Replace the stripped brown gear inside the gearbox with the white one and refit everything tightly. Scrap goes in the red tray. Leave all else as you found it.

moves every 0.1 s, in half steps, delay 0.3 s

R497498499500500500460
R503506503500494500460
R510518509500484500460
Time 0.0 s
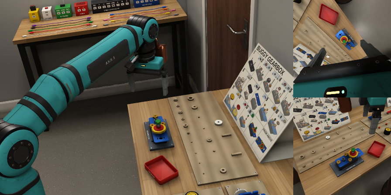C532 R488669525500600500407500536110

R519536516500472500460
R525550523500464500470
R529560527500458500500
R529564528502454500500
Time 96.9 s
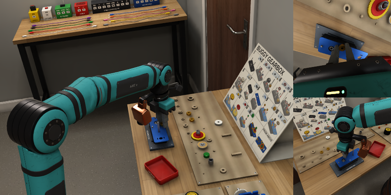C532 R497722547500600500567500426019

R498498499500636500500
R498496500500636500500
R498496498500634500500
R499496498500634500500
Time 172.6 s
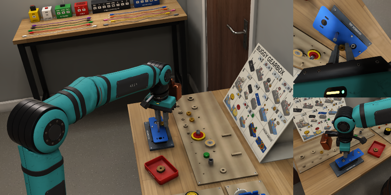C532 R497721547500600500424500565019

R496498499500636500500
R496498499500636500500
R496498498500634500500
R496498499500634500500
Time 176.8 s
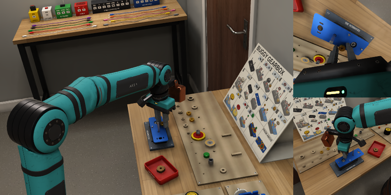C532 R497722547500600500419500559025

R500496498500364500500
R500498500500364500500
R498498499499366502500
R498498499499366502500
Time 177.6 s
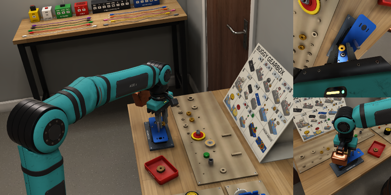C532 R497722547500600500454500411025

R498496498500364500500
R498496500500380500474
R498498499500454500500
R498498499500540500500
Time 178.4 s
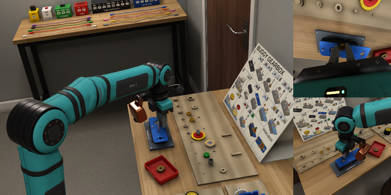C532 R497721547500600500533500406020

R500498498500636500500
R499498498500636500500
R499498498500636500500
R499498498500636500500
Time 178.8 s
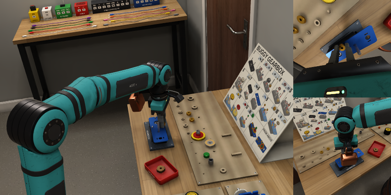C532 R497722547500600500454500411019

R500498497500636500500
R499498497500636500500
R499498498501636498500
R498498498500636498500
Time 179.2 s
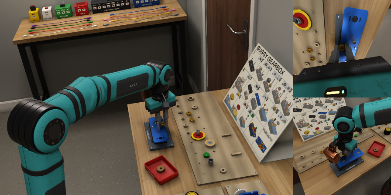C532 R497722547500600500404500472019

R498498498500636498500
R497498497500636500500
R496498498500634500500
R497498497500634500500
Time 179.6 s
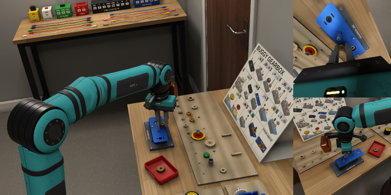C532 R497722547500600500409500542019

R497498498500636500500
R496498498500636500500
R496498499500636500500
R496498498500636500500
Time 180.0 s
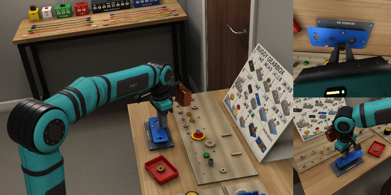C532 R497722547500600500477500597019

R496498499500636500500
R497498499500636500500
R497498499500636500500
R497498500500636500500
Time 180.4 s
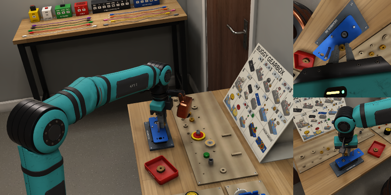C532 R497722547500600500546500589019

R497498501500634500500
R497498501500634500500
R498498500500614500500
R498498500500574500500
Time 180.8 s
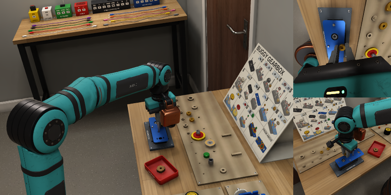C532 R497722547501600500596499527019

hold
hold
hold
hold
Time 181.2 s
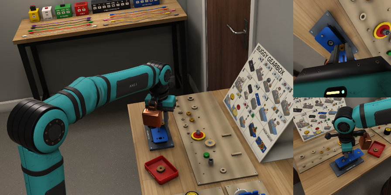C532 R497722547500600499595499468019

R497498499500454500510
R497498499501410502506
R499498498501376502500
R500498498500366500500
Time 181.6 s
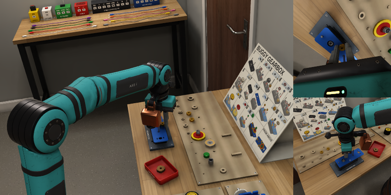C532 R497722547500600499596499471027

R498498498500364500500
R498498499500364500500
R498496499500364500500
R498498499500364500500
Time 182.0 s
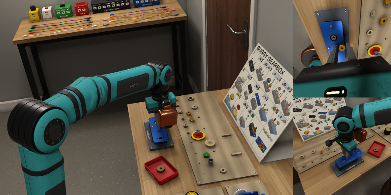C532 R497722547500600499593500536025

R499498498502364499500
R499498498502364499500
R498496499500364500500
R498496498500364500500
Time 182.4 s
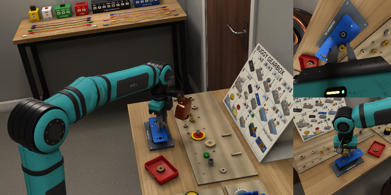C532 R497722547500600499529501596025

R498498500500364500500
R499498497500366500500
R498498499500366500500
R499496499500364500500
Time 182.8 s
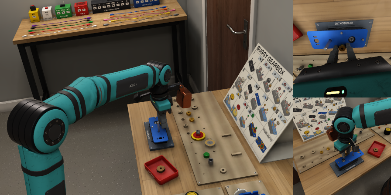C532 R497722547500600500450501587025

R499498498501364502500
R499498498501364502500
R500498498500364502500
R500496498500364500500
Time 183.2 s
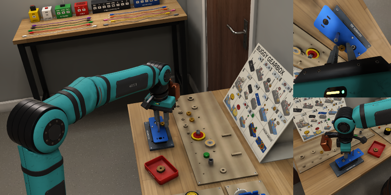C532 R497722547501600500403501524025

R498496500500364500500
R498498499500366500500
R498498499500366500500
R499498499500364500500
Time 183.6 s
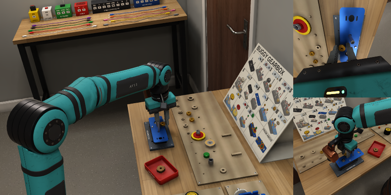C532 R497722547500600500416500446025

R499498498500364500500
R499498498498364501500
R500498498498364500500
R498496500500364500500
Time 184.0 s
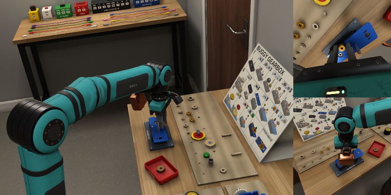C532 R497722547500600500471500404025

R498496500500406500474
R498498499500490500500
R498498499500570500500
R498498499500618500500
